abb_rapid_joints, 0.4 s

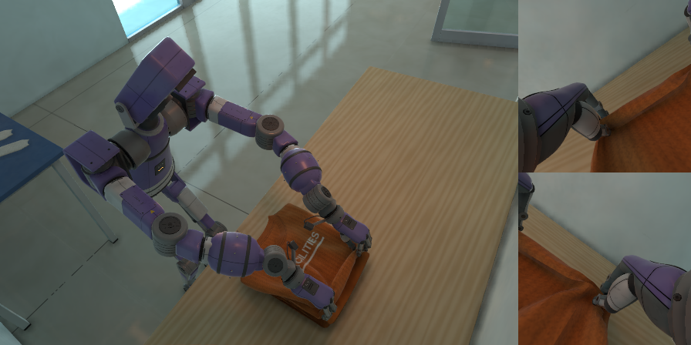R joints 108 11 -101 42 -128 33 -126, 779 -85 88, 26 2 -97, 96 5 26, 3, tips 23 33 125, 21 53 126, 7 51 126, -14 53 123. L joints 105 16 -92 47 42 -40 58, 775 125 89, 26 2 -97, -97 -5 -26, 4, tips 10 -34 125, 22 -52 126, 0 -54 128, -14 -54 124. Torso joints 415. Base. Camera 948 -466 1134, -45 50 -74, 81 58 -10
T_ROB_R: MoveAbsJ [108.2,11.4,-100.7,41.8,-127.9,33.4,-125.9], vmax, fine, tool0;
T_ROB_R: g_MoveTo 3.5;
T_ROB_R: Set_thumb [23.2,33.4,124.5];
T_ROB_R: Set_index [21.4,53.1,126.5];
T_ROB_R: Set_middle [6.9,50.5,126.3];
T_ROB_R: Set_ring [-13.6,52.9,123.4];
T_ROB_L: MoveAbsJ [105.3,16.5,-91.9,47.1,41.8,-40.5,58.1], vmax, fine, tool0;
T_ROB_L: g_MoveTo 4.2;
T_ROB_L: Set_thumb [10.3,-33.7,124.6];
T_ROB_L: Set_index [21.6,-52.0,126.2];
T_ROB_L: Set_middle [0.3,-53.8,128.0];
T_ROB_L: Set_ring [-13.6,-53.9,124.1];
Set_torso [414.6];
Set_base [0.0,0.0,0.0];

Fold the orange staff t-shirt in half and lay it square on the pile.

T_ROB_R: MoveAbsJ [108.7,10.6,-100.2,39.9,-126.0,33.3,-128.3], vmax, fine, tool0;
T_ROB_R: g_MoveTo 96.0;
T_ROB_R: Set_thumb [13.9,-25.0,117.8];
T_ROB_R: Set_index [20.7,106.9,123.4];
T_ROB_R: Set_middle [4.2,105.4,126.0];
T_ROB_R: Set_ring [-12.6,105.0,122.3];
T_ROB_L: MoveAbsJ [105.9,16.0,-91.5,45.9,42.7,-40.4,56.8], vmax, fine, tool0;
T_ROB_L: g_MoveTo 96.0;
T_ROB_L: Set_thumb [16.9,25.4,117.8];
T_ROB_L: Set_index [21.0,-107.4,124.3];
T_ROB_L: Set_middle [4.1,-104.6,125.7];
T_ROB_L: Set_ring [-13.0,-102.5,123.7];
Set_base [0.0,0.1,0.0];
